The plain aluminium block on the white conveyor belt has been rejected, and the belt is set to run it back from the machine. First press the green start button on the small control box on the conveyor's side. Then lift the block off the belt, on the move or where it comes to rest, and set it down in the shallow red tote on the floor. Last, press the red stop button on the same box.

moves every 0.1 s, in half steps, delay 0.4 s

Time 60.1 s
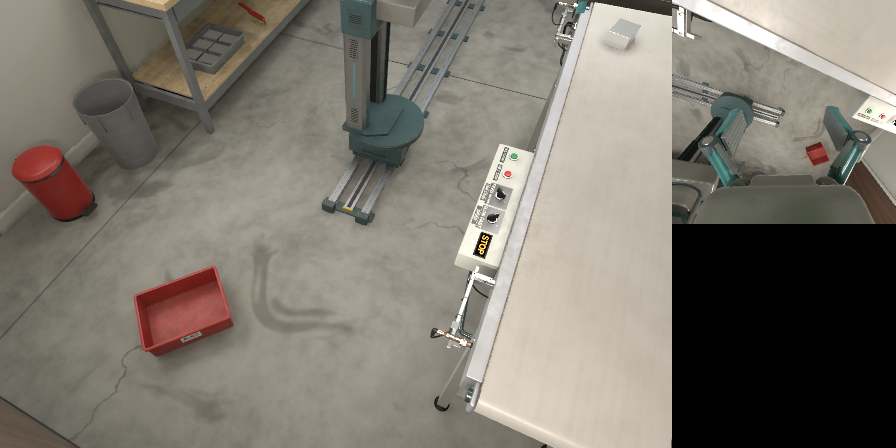C555 R683710607507599493498493400096e662662627

hold
B500495495
B500483484
B500467468
B501453455
B503444446
B505442444
B507447448
B507457457
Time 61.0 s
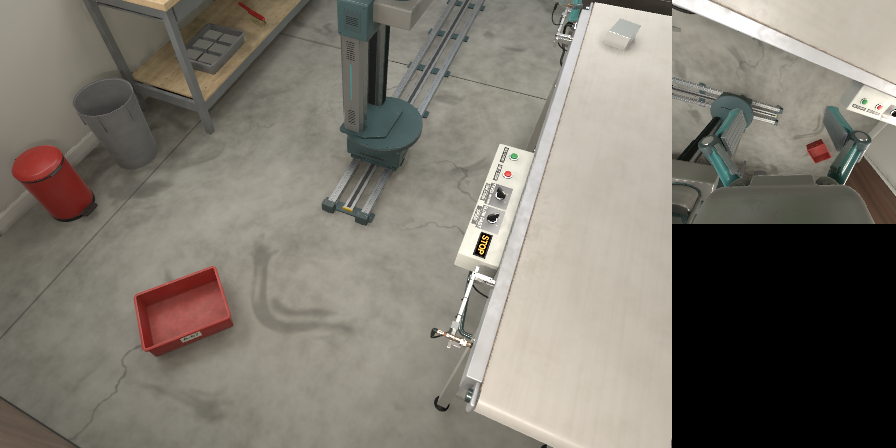C555 R671710591506599492492493401096e655662617

B505472471
B503488487
hold
hold
hold
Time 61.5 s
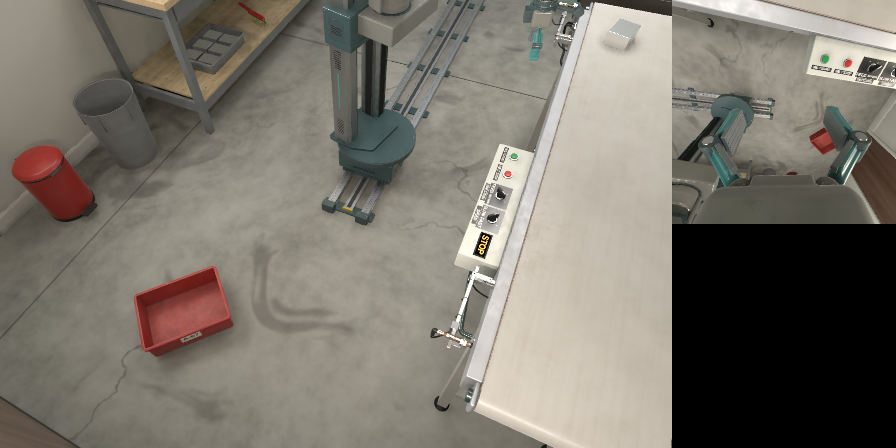C555 R632710546506600492475494403096e620662574

hold
hold
hold
hold
hold
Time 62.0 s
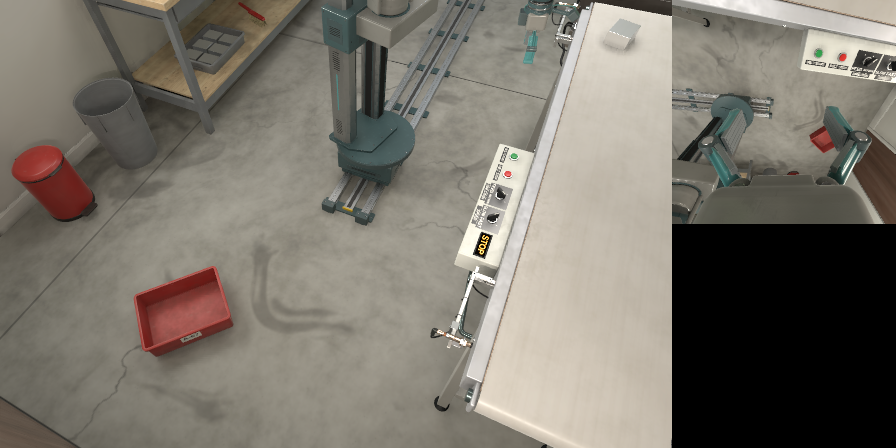C555 R630710544505599491474493404096e616662569

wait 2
R500518487497496499460
R501538472495492497460
R504568448489480497460
R504592431482470497460
R507612413473458496460
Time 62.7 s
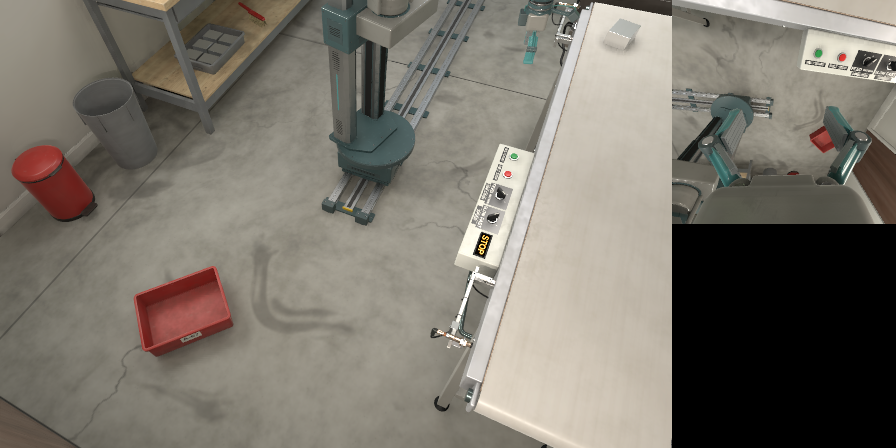C555 R630710544505599491474493404096e616662569

R506624405467448496460
R508632403461442498460
R508636403458438501460
R506642411458440506472
R507646420460446507500
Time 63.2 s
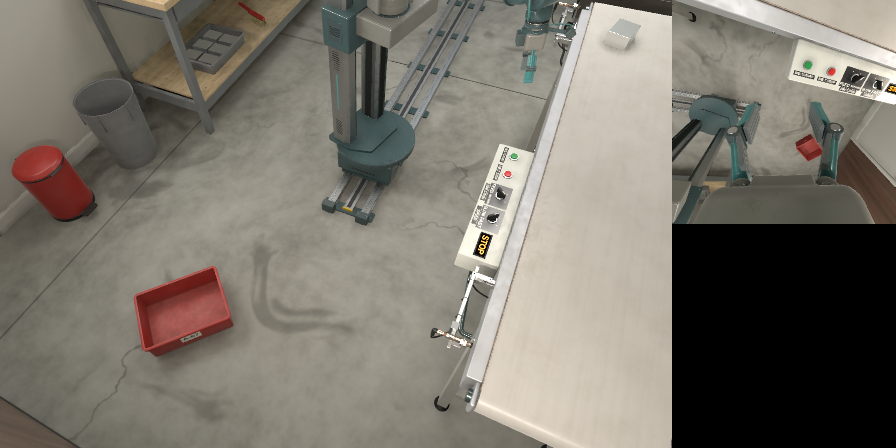C555 R631720536508599486484487402064e614674564

R504642435466456507500
R503632453474468504500
R503608470484480503500
R501582485
R502550493
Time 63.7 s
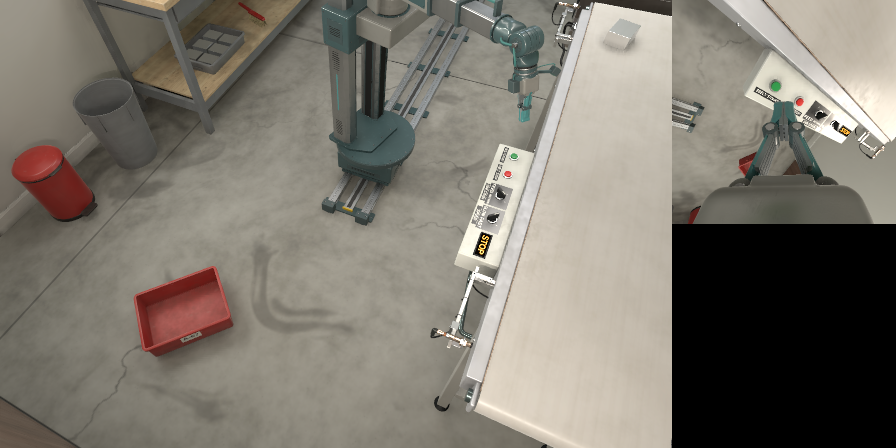C555 R632747517517593466522463410000e611701558

R499528498
hold
hold
hold
hold
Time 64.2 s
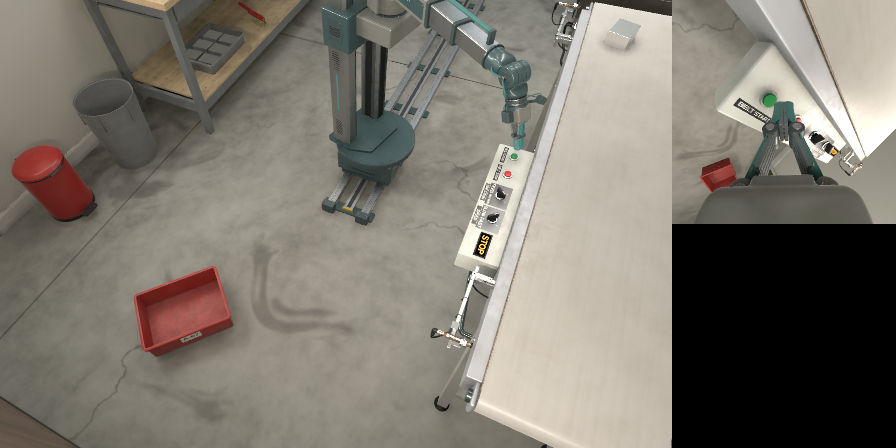C555 R633770509521588457539452421000e610721556

R499512498
R499524496
R498532494
R499534496
R497530499
R497526499
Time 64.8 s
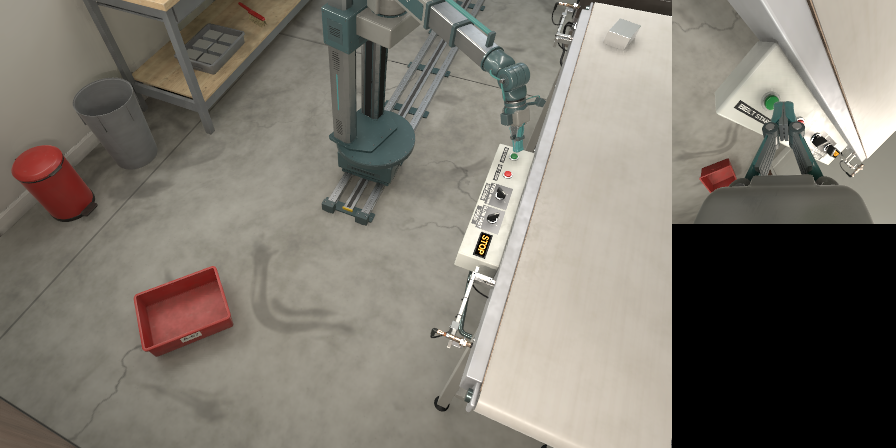C555 R632772509521588457539452421000e610722556

R499520498
R500516500
hold
R500508500
R504488501
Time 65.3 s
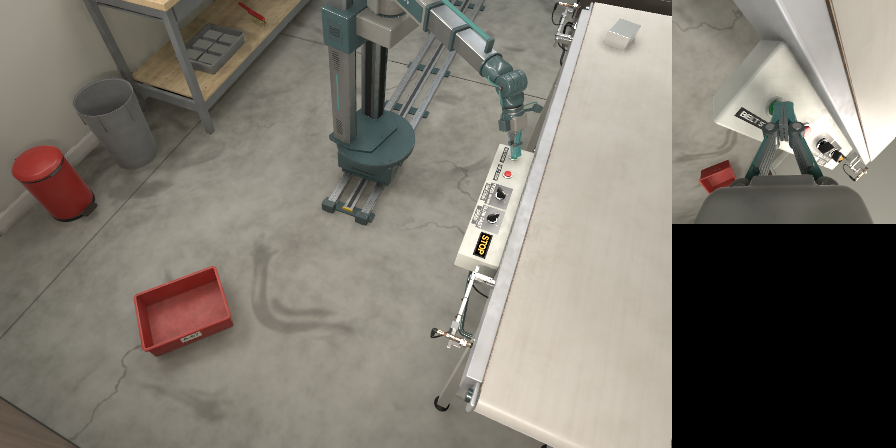C555 R632778508521588457539452421000e609727555

R509464503501498502540
R520432508496484512540
R532410515489468523540
R542408520484450535540
R551420521481438544540
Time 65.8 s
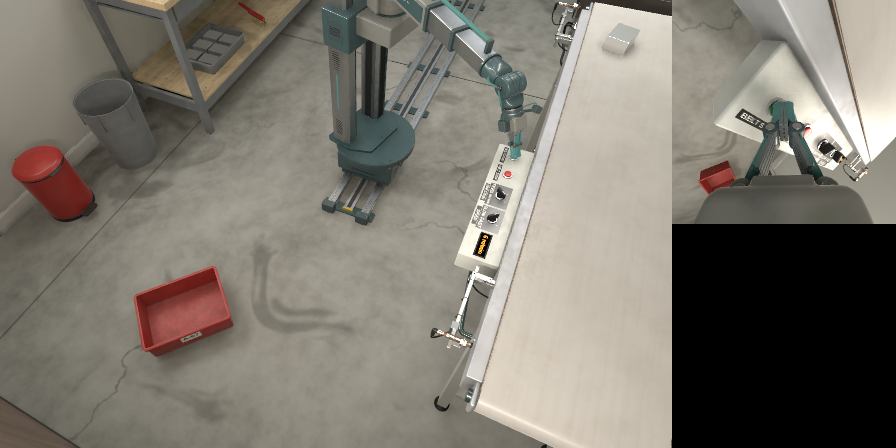C555 R632778508521588457539452421000e609728556

R559438525480430549540
R561452526481428551540
R564466527484426552540
R564478527486428553534
R563486525489428554500
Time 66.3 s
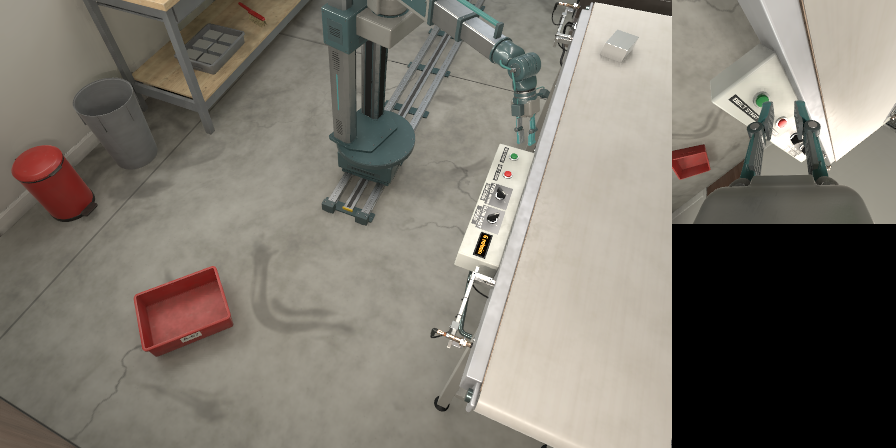C555 R637765511518588456558454432027e617715559

R561492526491428556500
R559498527493428555500
R559500527493428555500
R559502527496428556500
R559500525498428558500
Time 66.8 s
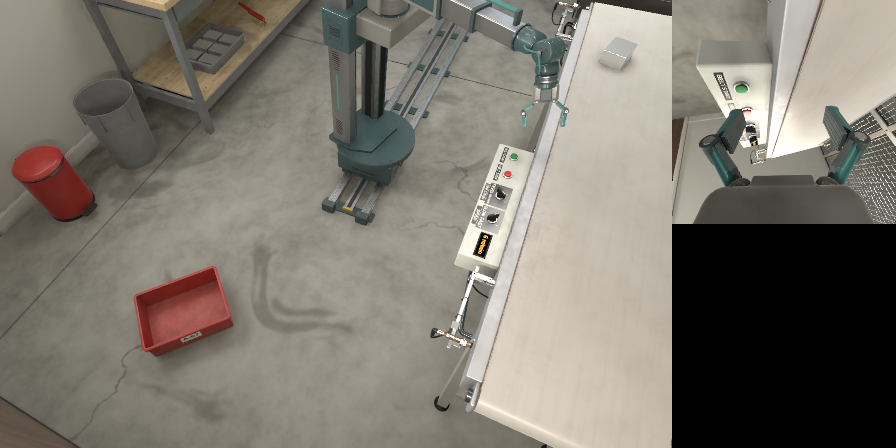C555 R651756516509587452596479480096e632709564

R559500525502428556500
R559500525504428558500
R559500525506428557500
R559500527508428556500
R559500527511430558500
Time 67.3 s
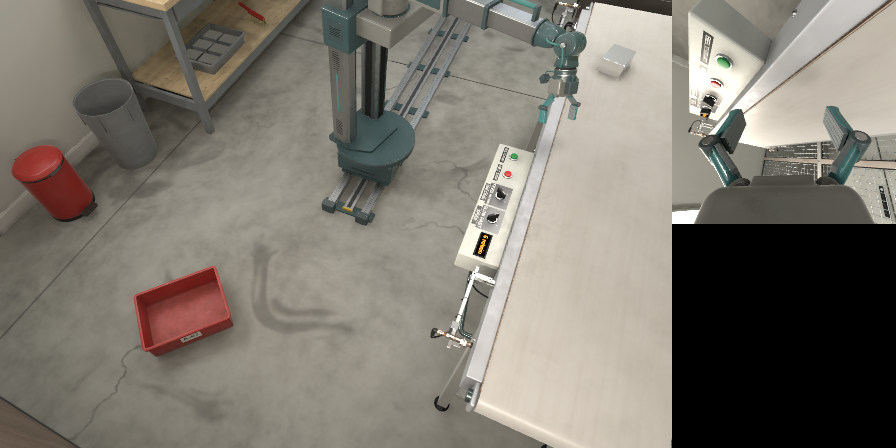C555 R663756521499587451594518529096e647709569

R559500527513430557500
R562502528515430556500
R564502527518430555500
R565502529520430554500
R567500530523430556500
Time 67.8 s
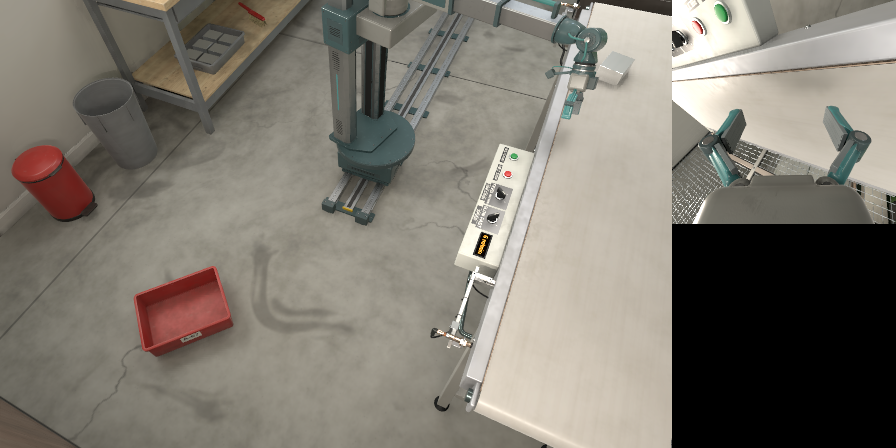C555 R674756526489587452556545569096e663709572

R570500532524430553500
R574500532528430552500
R579502535530430551500
R583502535532430551500
R587502539532432546500
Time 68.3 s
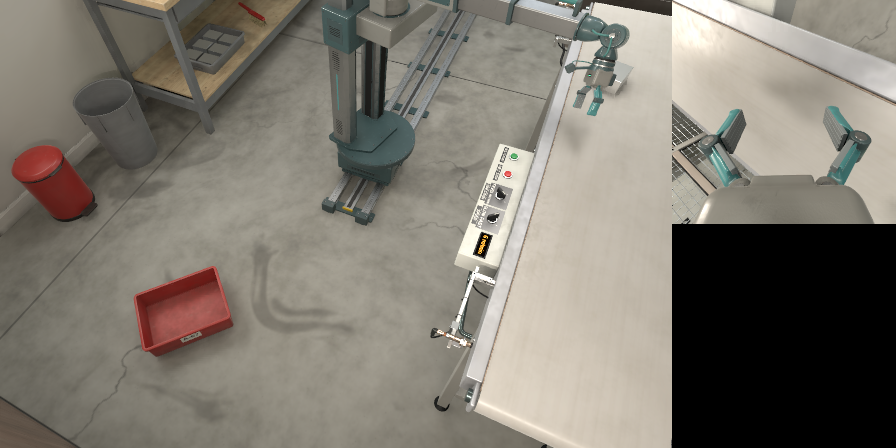C555 R687756532479586454498546589096e680709574

R587500539530438540500
R580500537525452530500
R567500530517466520500
R544502519
R522502509504490505500
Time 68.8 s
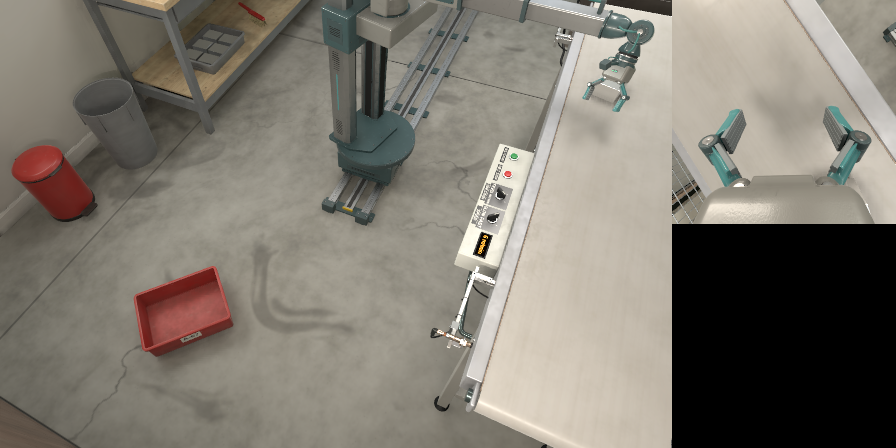C555 R701756538470586459449522583096e700709577

hold
R503500501
hold
hold
hold
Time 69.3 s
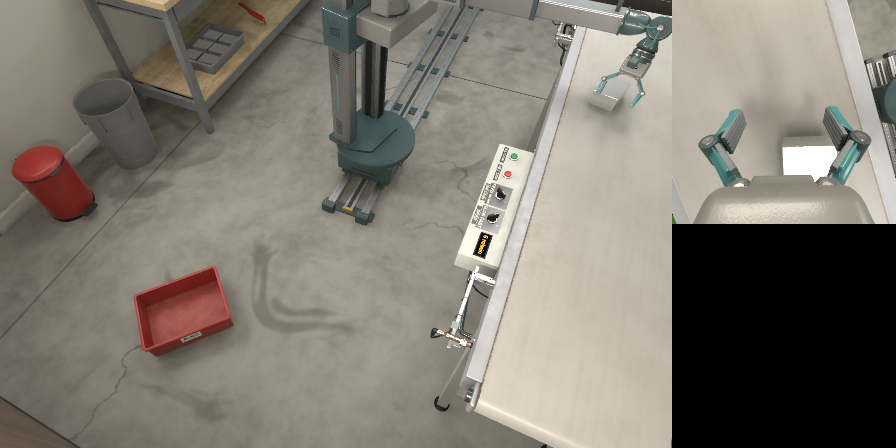C555 R714757544466586462426501567096e713709580

hold
hold
hold
hold
hold
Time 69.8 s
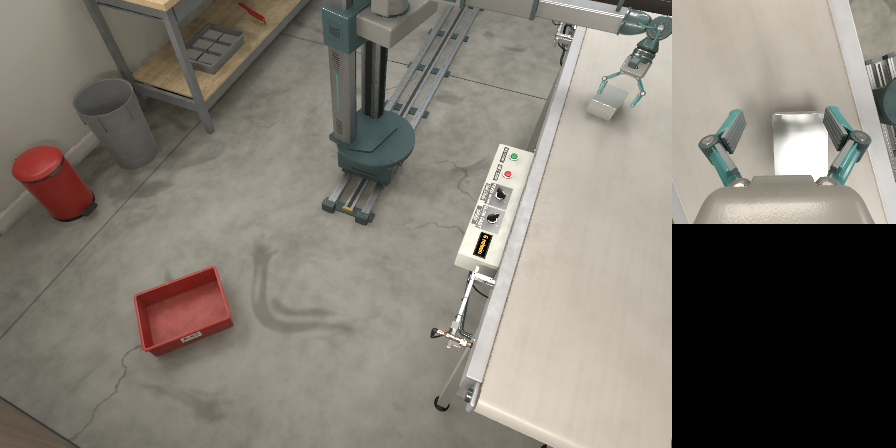C555 R715757544466586461425500566096e713709580

hold
hold
hold
hold
hold
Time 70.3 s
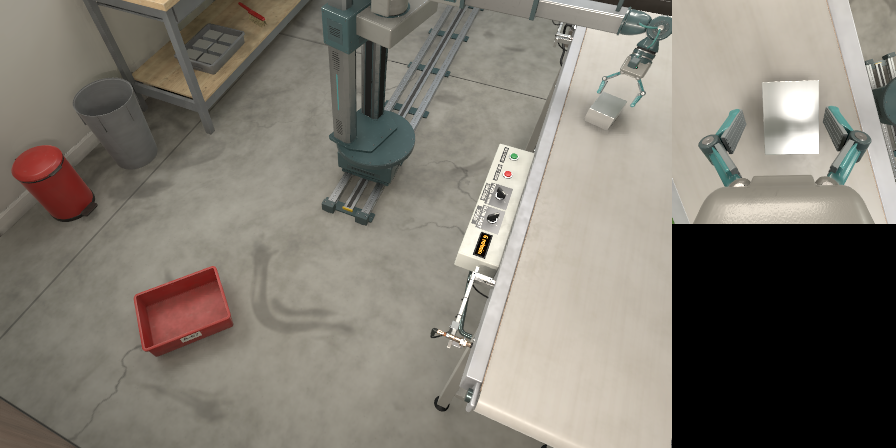C555 R715757544466586461425500566096e713709580

R479502463
R458506425
R436512391500502500500
R430518378
R437526388
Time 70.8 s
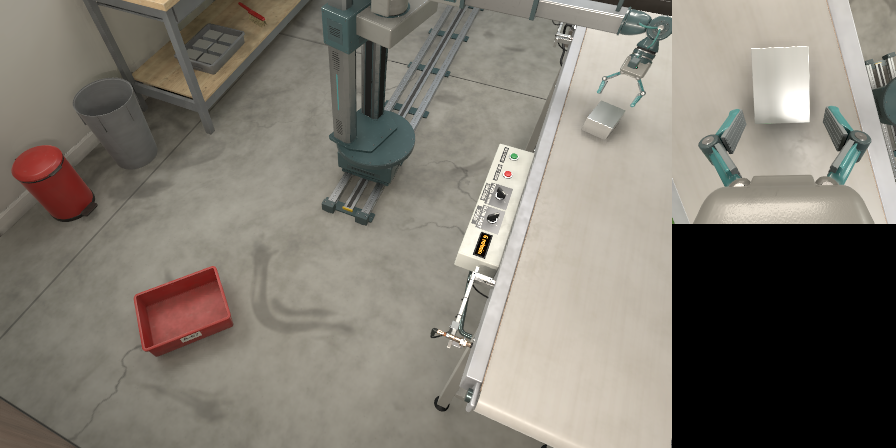C555 R715757544466586461425500566096e713709580

R448534406
R460544423
R465552434
R472554440
R472550442
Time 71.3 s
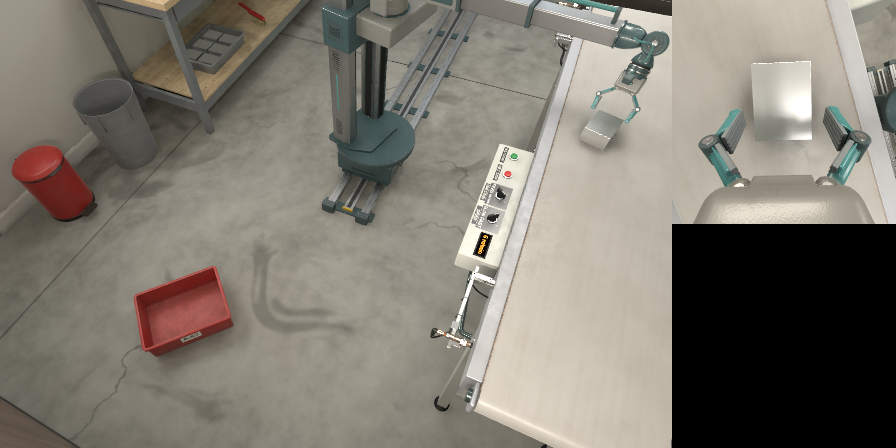C555 R704759526466586462425500567096e704711563

R473538444
R473524444500500500470
R473514444
R472506442
R473504444
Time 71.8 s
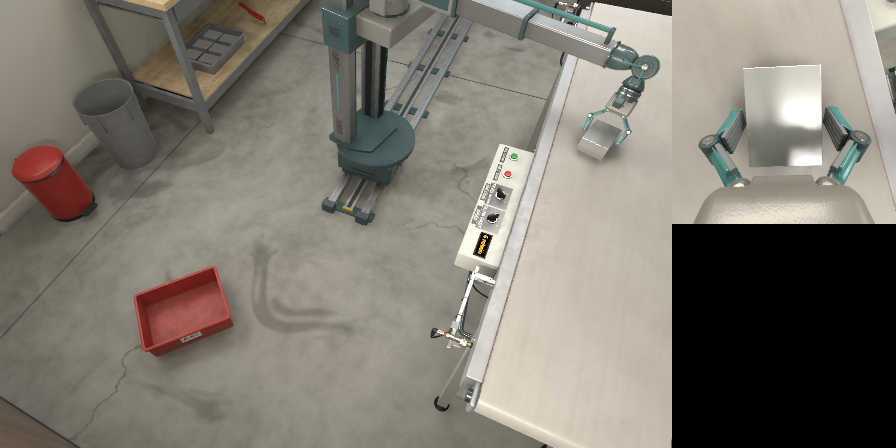C555 R698768513466586462426500567096e698720551

R473502444
R473502444
R473502444
R473502444
R473500444
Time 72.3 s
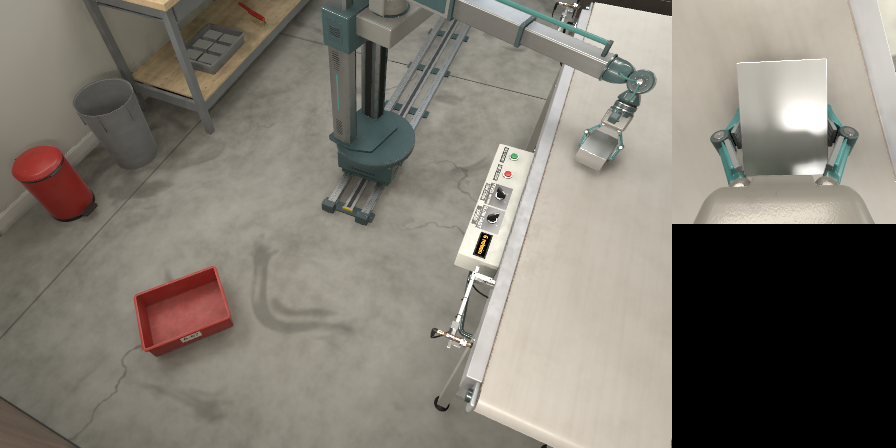C555 R692772501466586462426500567083e694723540

R473492444
R473480446
R472460453500504500500
R470436460500506500500
R463412470498508501500
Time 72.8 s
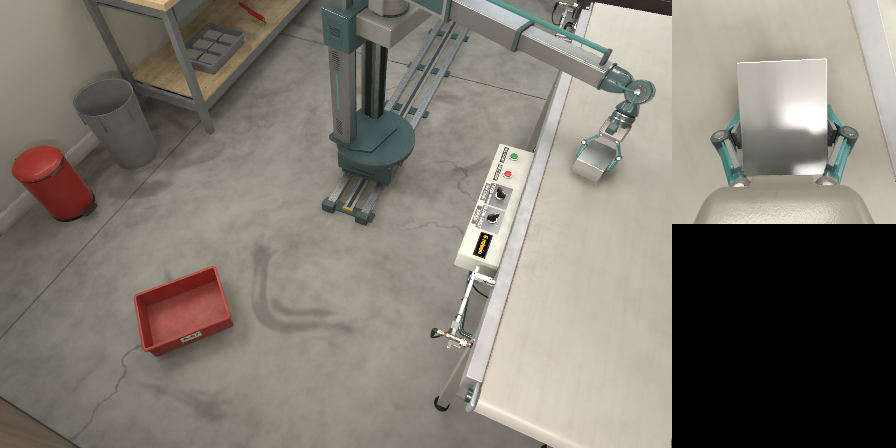C555 R686772489466586462426500567083e689723530

R458398480
R451402491498506501500
R445412499500506500500
R446430508
R453450509500504500500
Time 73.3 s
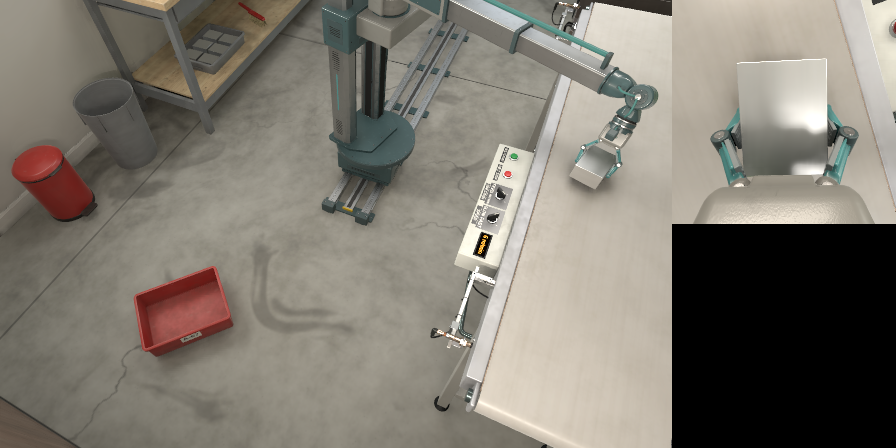C555 R680766480465586463427500569083e684717521

R467468509
R483480506498502501500
R493488504
hold
hold
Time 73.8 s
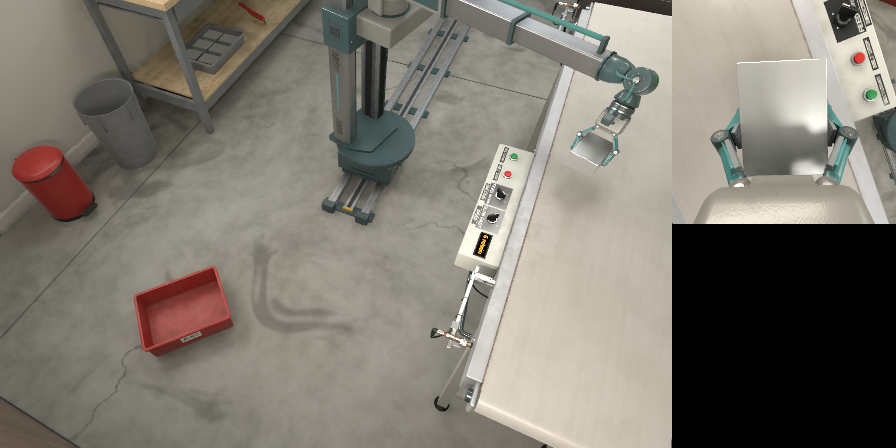C555 R670751479464586464430500571083e676704520

hold
hold
R499488504
hold
hold
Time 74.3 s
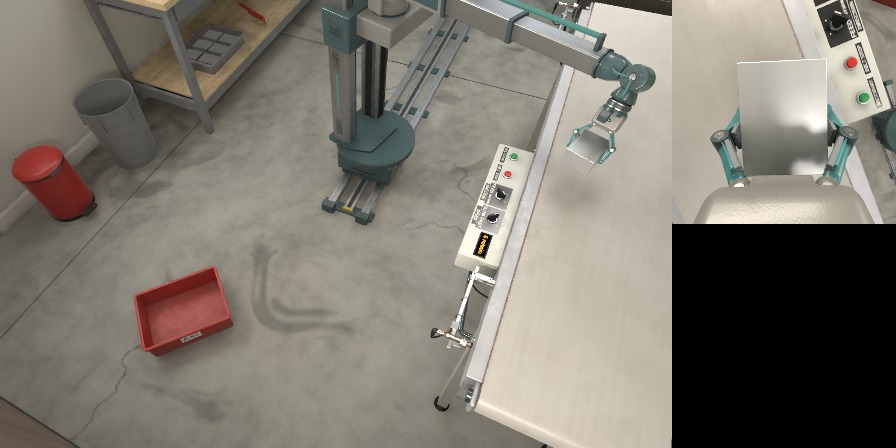C555 R668750480463586464430500572083e674703520

B501497496
B503488485
B506474469
B511460453
B516450440
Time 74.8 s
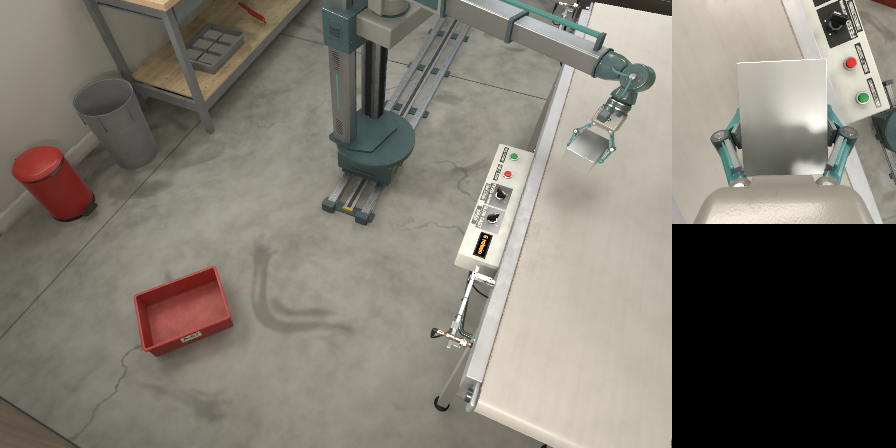C555 R668749480463586464430500572083e674702520

B520444432
B523441428
B526443429
B527448433
B525457442
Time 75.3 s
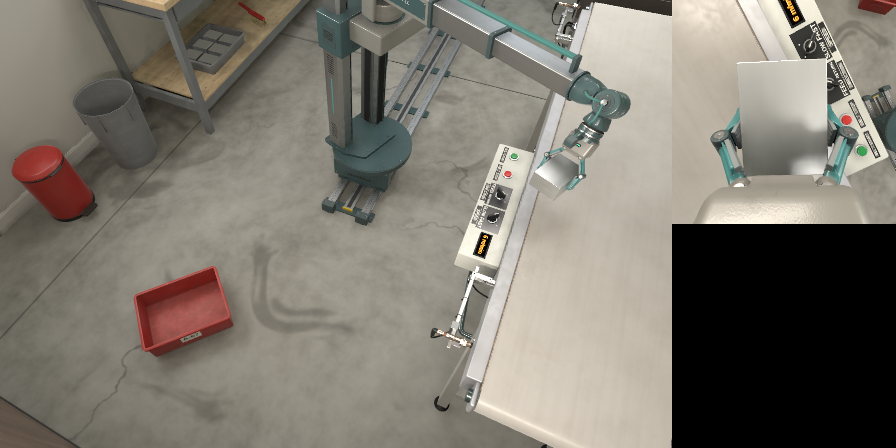C555 R640749457460586468438500578083e643702491

B522468454
B515480470
B507490486
hold
hold
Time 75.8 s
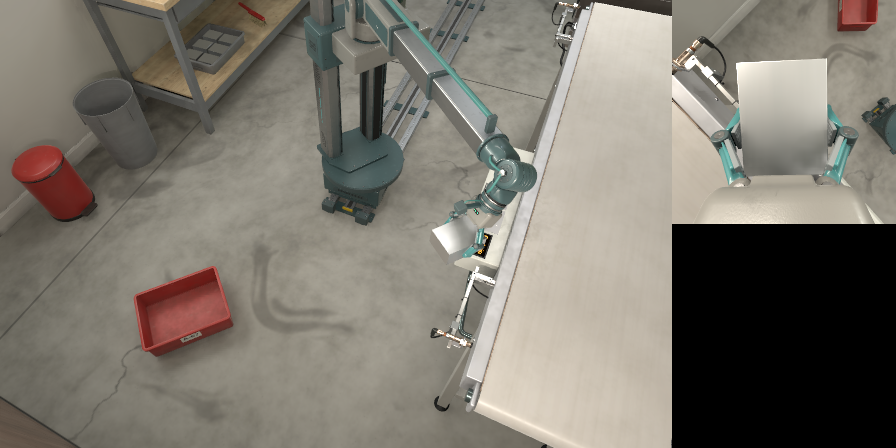C555 R563750407453586479459500591083e577702440

hold
hold
hold
hold
hold
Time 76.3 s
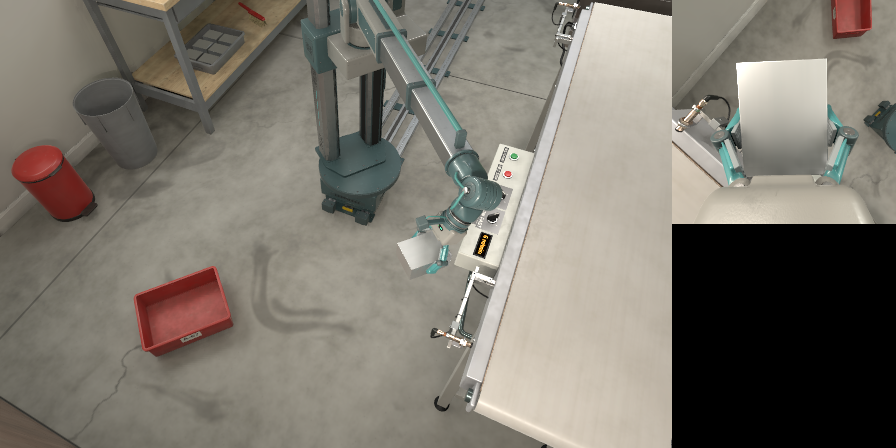C555 R541749396452586483466500594083e562702431

R480492509
R457494516500502500500
R423498528500504500500
R396504537
R369514544500504500500
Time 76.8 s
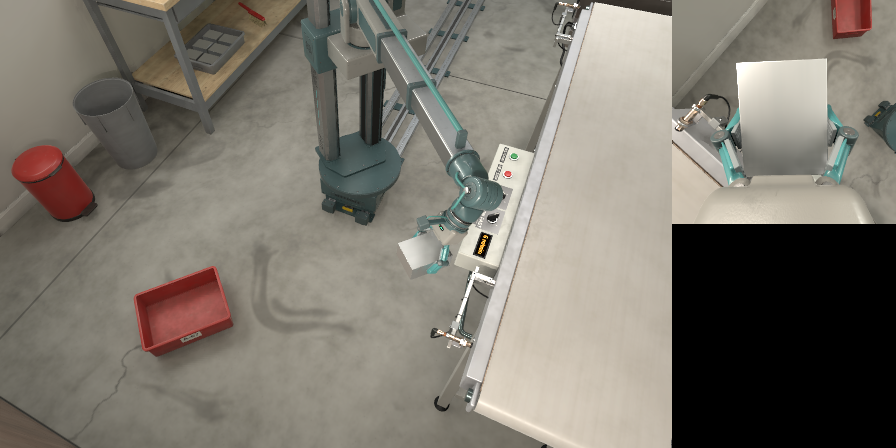C555 R540749396452586483466500594083e562703431

R350522550500504500500
R339530554
R337536554498504501500
R337542554
R337548554
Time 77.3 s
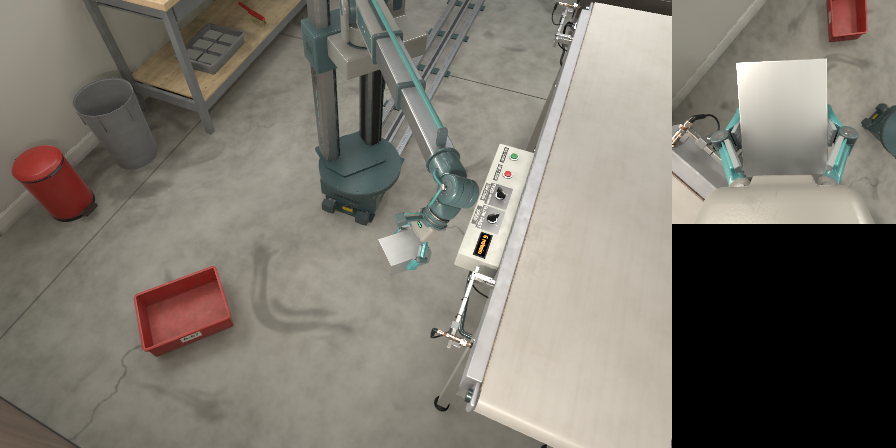C555 R528751400452586483468500595083e549704435

R339552554501500502500
R339552554
R341552553501498502500
R339554554500498500500
R341554553500496500500
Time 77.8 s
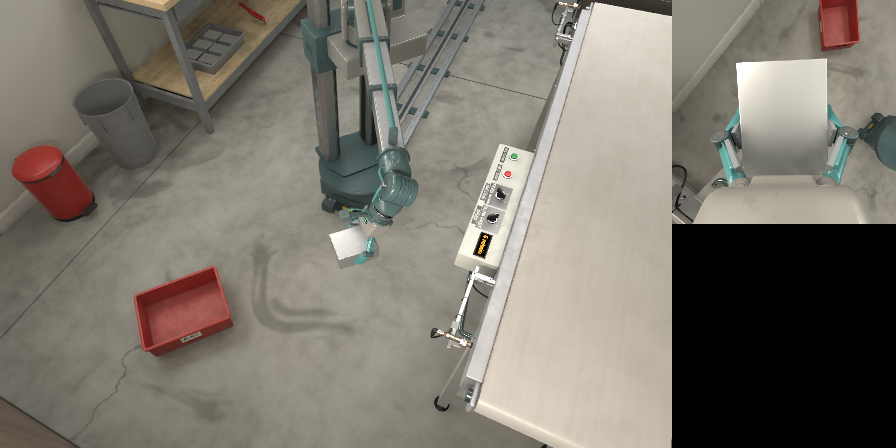C555 R497759410451586484470500595083e520712445

R341554553
R341554553500496500500
R341552553499496503500
R339554554498494501500
R341554555
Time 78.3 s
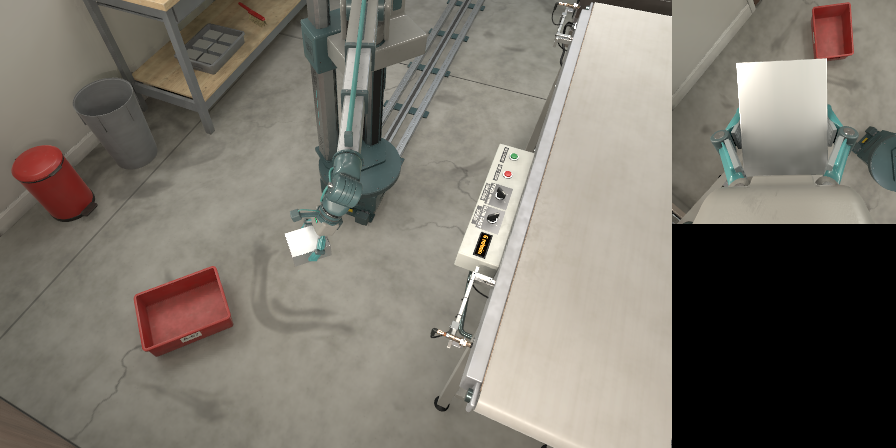C555 R461773421451586484468500595083e492723455

R341552553500494500500
R341554553
R341552553501494502500
R341554553
R341554553501494502500
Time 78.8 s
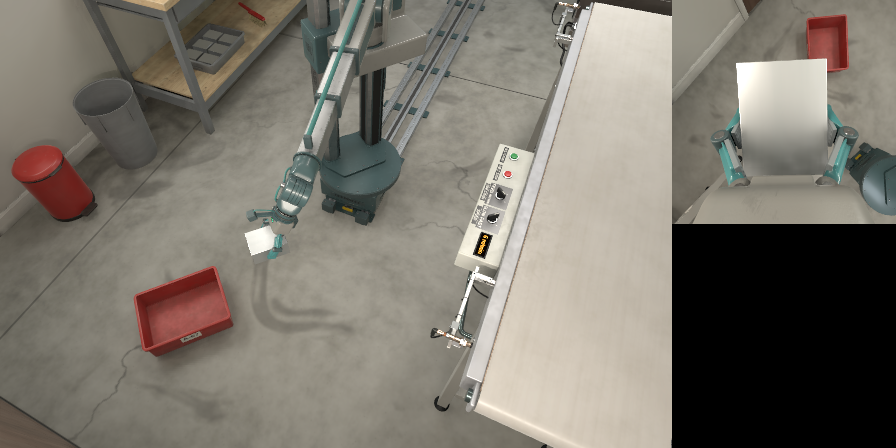C555 R429786431452586482465500594083e463735466

R341552553
R341554553500494500500
R339554554
R339552554498496501500
R339554554
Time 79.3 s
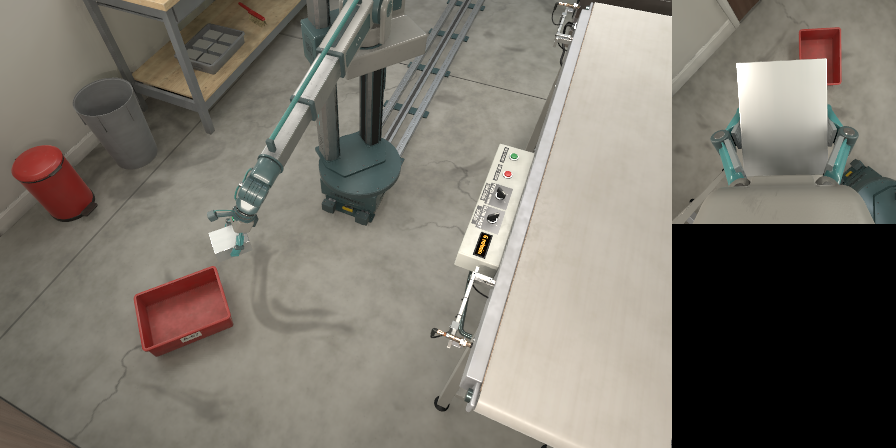C555 R397798442453586481462500592083e435746475

R341552553498496501500
R341552553
R341554553
R341554553
R341556553501500502500
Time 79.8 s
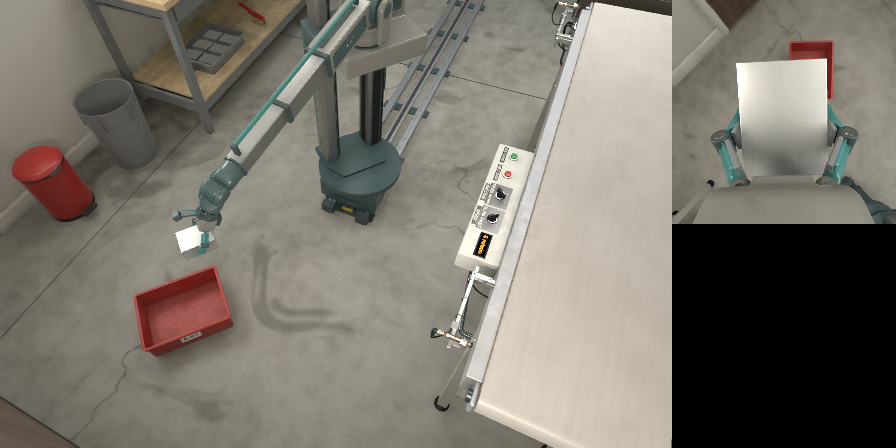C555 R365811452453586479459500591083e405757484

R343558552
R348566551
R356572548
R377578541500504500500
R402580535
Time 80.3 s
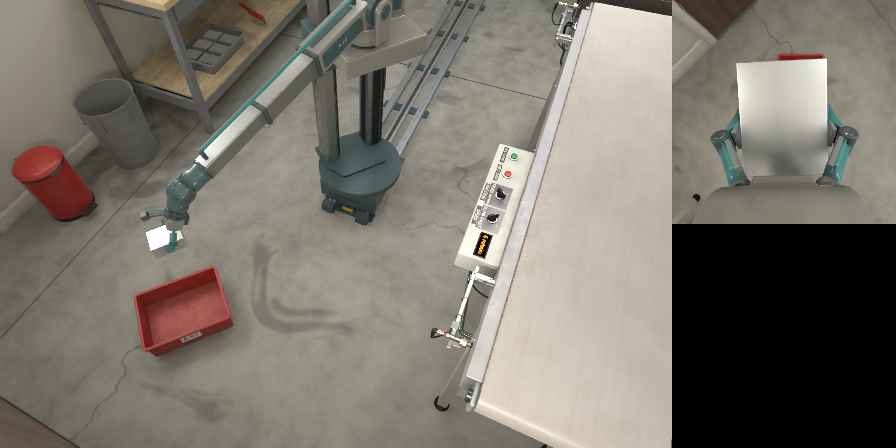C555 R333823462454586478458500591083e375768493

R438572523500506500500
R465556514
R487532506
hold
R501496502
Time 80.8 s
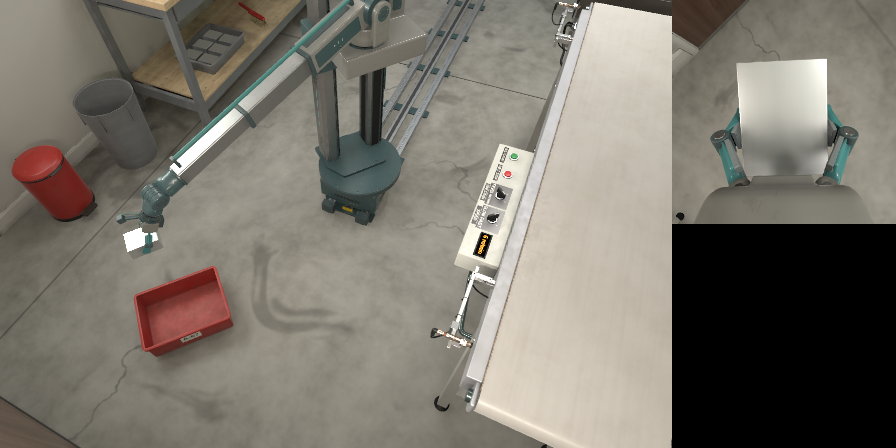C555 R307838470454586479458500591083e350784499

hold
hold
hold
hold
R504488501
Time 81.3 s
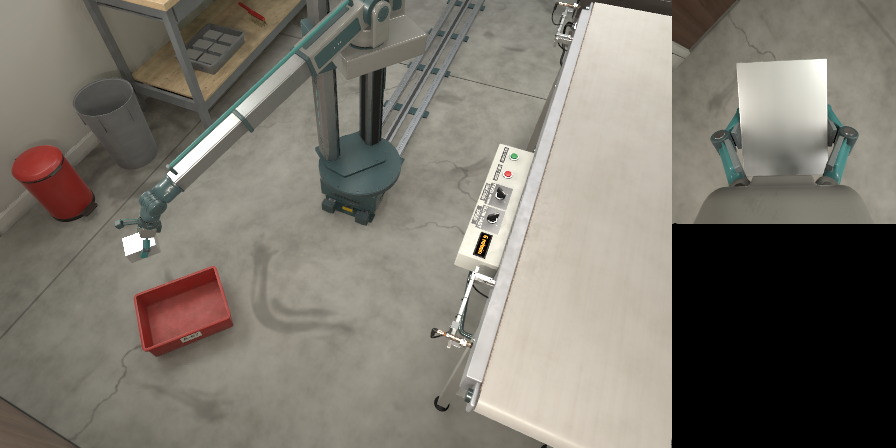C555 R300848472453586480460500592083e345792500

hold
hold
R504492501
R503498501e503502501
R503508501e503512501
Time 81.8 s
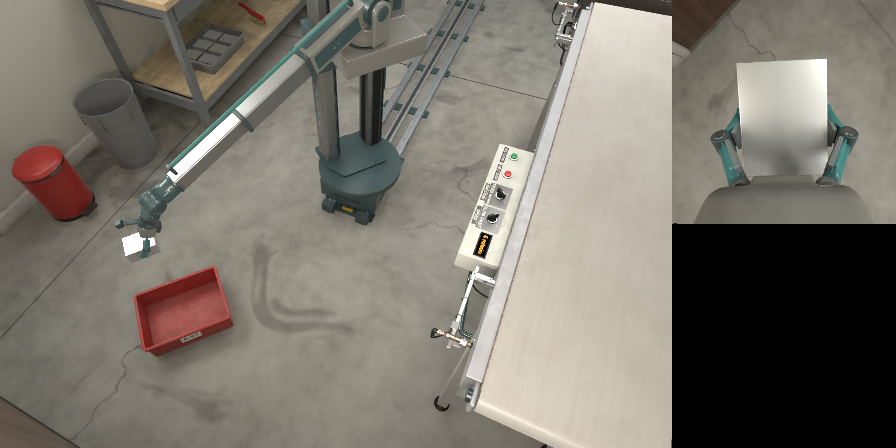C555 R300848473453586480460500592083e345792500

R503518501e503522501
R503530501e503534501
R503540501e503544501
R503550501e503554501
R503556501e503560501
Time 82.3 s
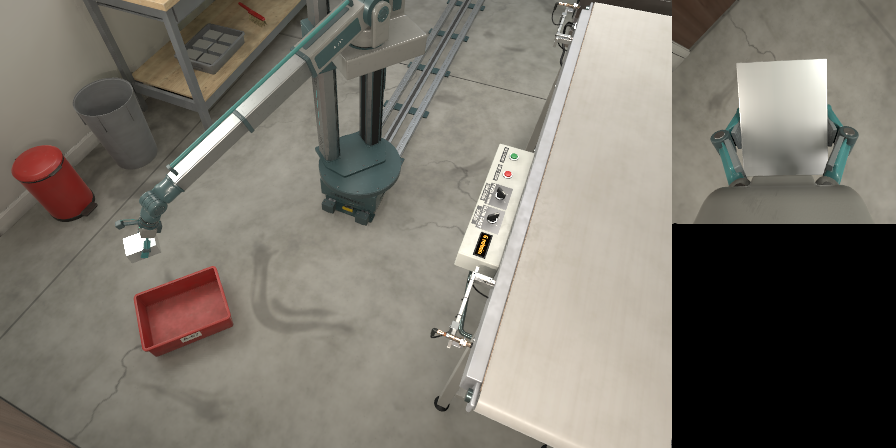C555 R300849472453586480460500592083e345792500

R503558501e503562501
R503558501e501562502
R503552501e503558501
R503552501e503558501
R503552501e503556501
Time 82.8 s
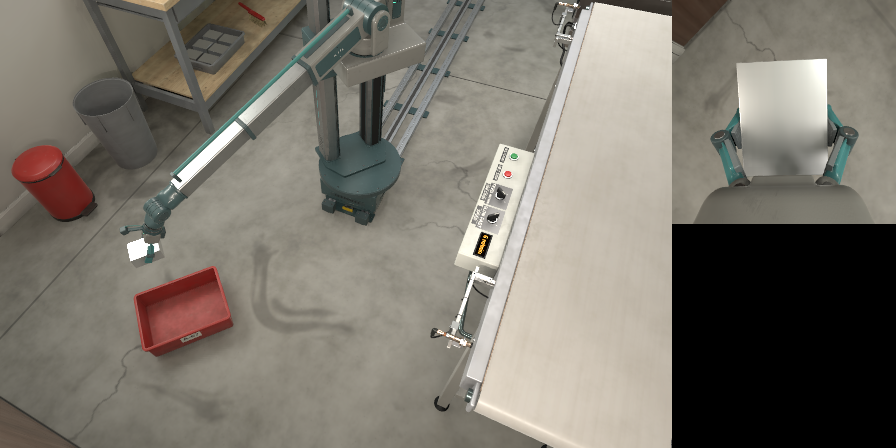C555 R300858472453586480460500592083e345802500

R503550501e503554501
R502542499e501548502
R502542499e501548502
R503546501e501550502
R503552501e503556501
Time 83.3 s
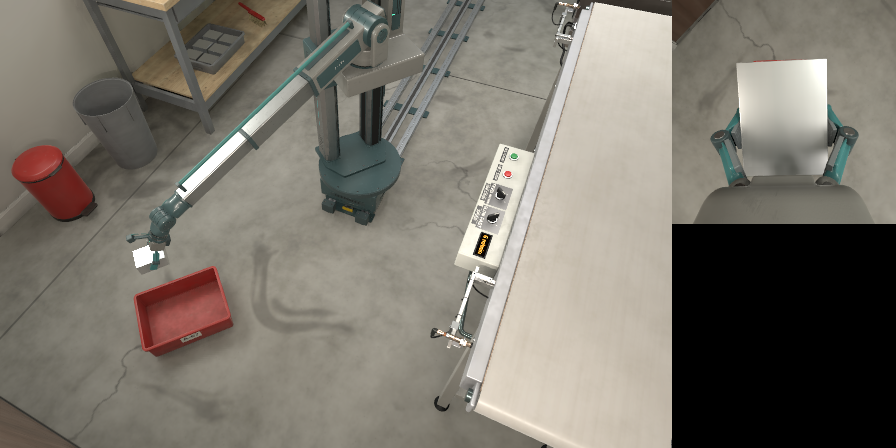C555 R300871472453586480460500592083e345815500

R503552501e503558503
R501552502e501556502
R501552502e501556502
R501552502e501556502
R503554501e503558501
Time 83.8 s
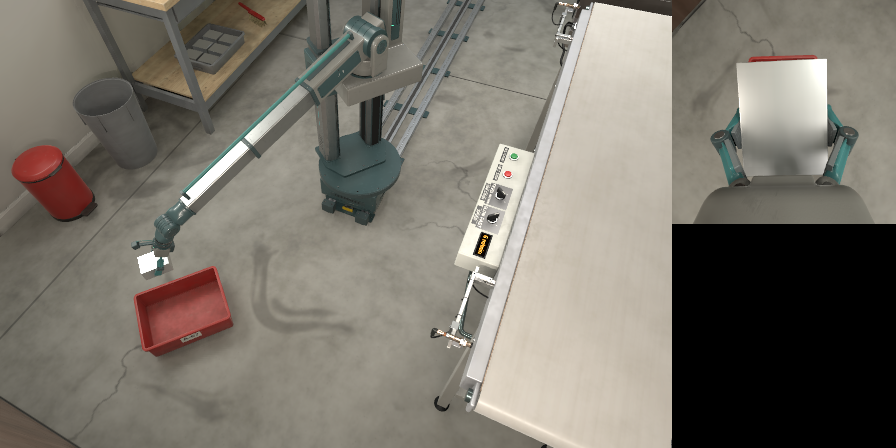C555 R300883472453586480460500592083e345826500

R503552501e503556501
R503552501e503556501
R503552501e503556501
R503550501e503554501
R503550501e503554501
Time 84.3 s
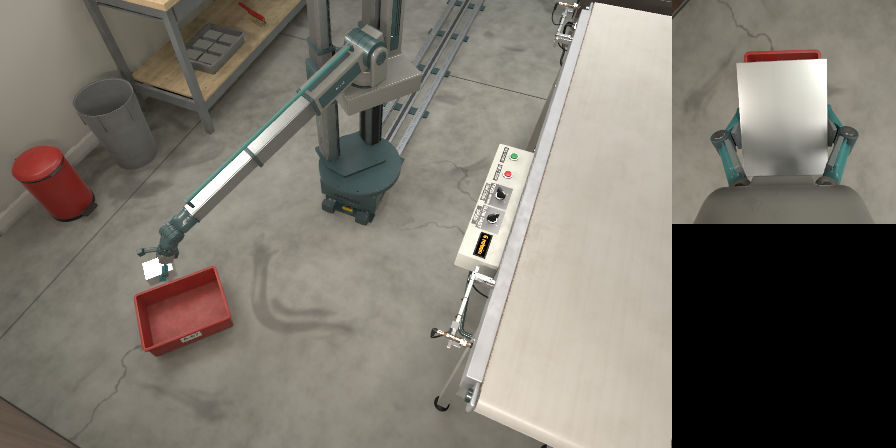C555 R300896472453586480460500592083e345839500

R502550499e501556502
R502550499e503556501
R502548499e501552502
R503540501e501544502
R503530501e501534502
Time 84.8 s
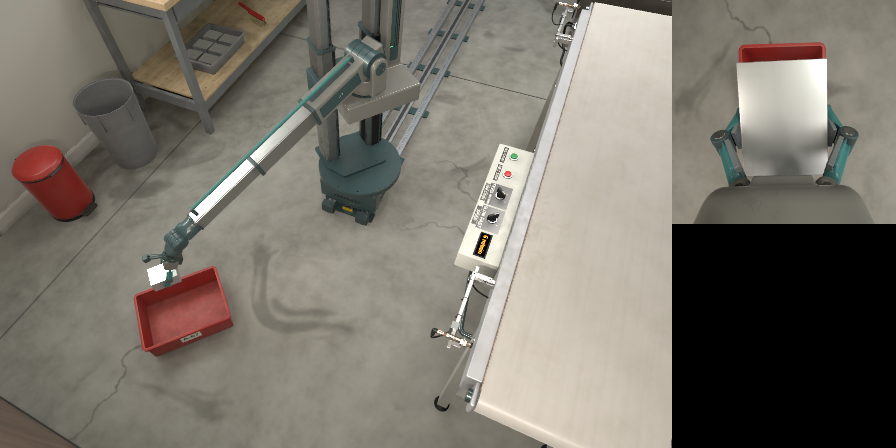C555 R300907473453586480460500592083e345851500

R503518501
R501506502
hold
hold
hold
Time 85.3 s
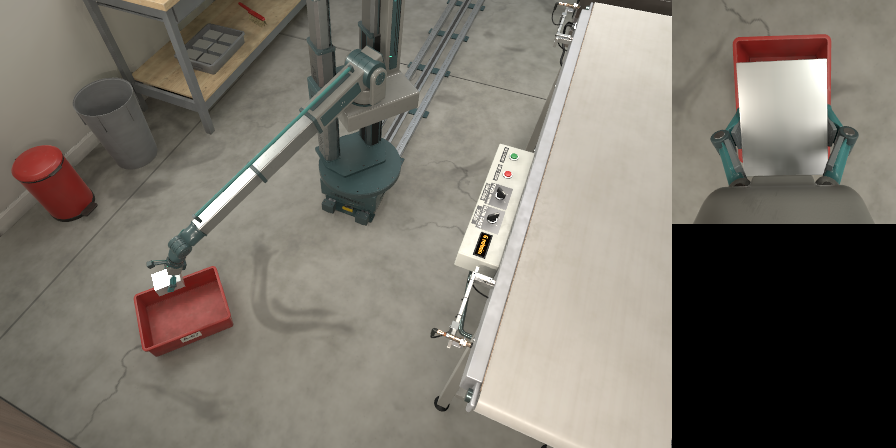C555 R300919472453586480460500592083e345862500

hold
hold
hold
R502496499e503502501
R502504499
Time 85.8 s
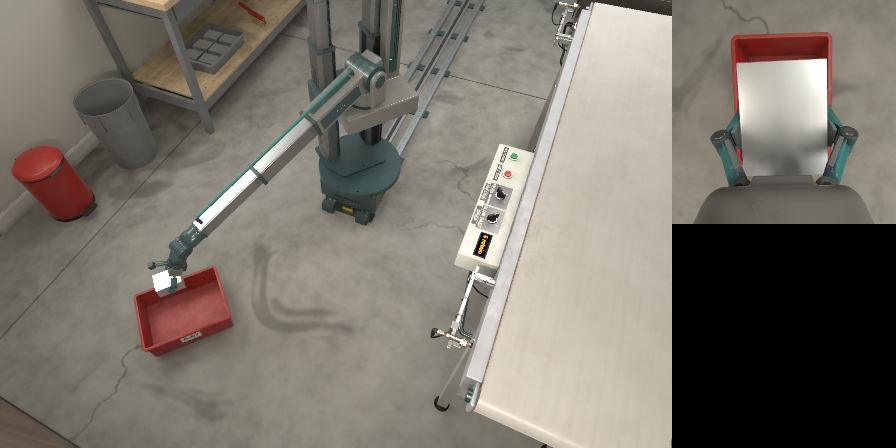C555 R300921473453586480460500592083e345864500

R502516499e503522501
R503526501e501530504
R503538501e501542502
R503546501e501550502
R503554501e503558501
